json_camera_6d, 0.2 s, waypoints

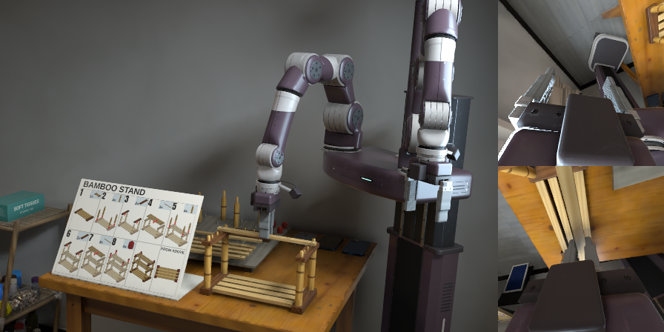R 48 190 1743, -5 98 20, 36 -17 92, 17. L 415 106 1442, -5 98 19, -45 -19 87, 94. Base. Camera 695, 5 -98 -19
{"right": {"position": [0.048, 0.190, 1.743], "rotation": [-0.931, -0.114, 0.347, 0.363, -0.172, 0.916], "gripper": 0.017}, "left": {"position": [0.415, 0.106, 1.442], "rotation": [-0.891, 0.042, -0.453, -0.452, -0.186, 0.872], "gripper": 0.094}, "base": [0.000, 0.000, 0.000]}

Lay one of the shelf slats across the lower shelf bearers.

{"right": {"position": [0.047, 0.195, 1.744], "rotation": [-0.931, -0.115, 0.347, 0.362, -0.170, 0.916], "gripper": 0.000}, "left": {"position": [0.415, 0.106, 1.442], "rotation": [-0.890, 0.042, -0.453, -0.452, -0.187, 0.872], "gripper": 0.094}, "base": [0.000, 0.000, 0.000]}
